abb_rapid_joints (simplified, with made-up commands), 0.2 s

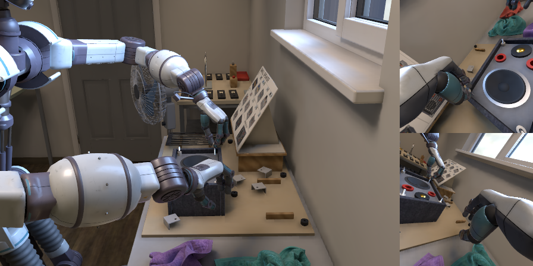R joints 71 71 -76 106 114 -18 -41, 680 -261 1036, 31 34 -89, 59 66 46, 40, tips 21 27 153, 33 88 155, 9 88 155. L joints 91 56 -92 110 62 -48 32, 682 172 1017, 0 -1 -100, -86 52 -1, 2, tips 20 -45 153, 34 -69 155, 9 -66 154. Torso joints 551. Base. Camera 657 -1186 1588, -2 93 -37, 100 1 -3
T_ROB_R: MoveAbsJ [70.7,70.7,-76.2,106.4,113.5,-18.1,-41.3], v10, fine, tool0;
T_ROB_R: g_MoveTo 40.1;
T_ROB_R: Set_thumb [21.3,27.4,153.1];
T_ROB_R: Set_index [33.3,87.9,154.9];
T_ROB_R: Set_middle [8.6,88.0,154.7];
T_ROB_L: MoveAbsJ [90.5,55.8,-92.4,109.7,61.8,-48.2,32.0], v10, fine, tool0;
T_ROB_L: g_MoveTo 2.1;
T_ROB_L: Set_thumb [20.2,-45.3,152.7];
T_ROB_L: Set_index [33.7,-69.5,154.8];
T_ROB_L: Set_middle [8.6,-66.0,153.8];
Set_torso [551.0];
Set_base [0.0,0.0,0.0];

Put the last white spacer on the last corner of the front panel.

T_ROB_R: MoveAbsJ [70.7,70.6,-76.2,106.3,113.5,-18.1,-41.3], v10, fine, tool0;
T_ROB_R: g_MoveTo 40.0;
T_ROB_R: Set_thumb [21.2,26.8,153.1];
T_ROB_R: Set_middle [8.6,87.9,154.7];
T_ROB_L: MoveAbsJ [89.6,55.6,-92.5,109.2,60.9,-47.5,32.2], v60, fine, tool0;
T_ROB_L: g_MoveTo 0.0;
T_ROB_L: Set_thumb [22.0,-52.9,150.7];
T_ROB_L: Set_index [32.5,-61.7,152.1];
T_ROB_L: Set_middle [9.3,-66.6,154.2];
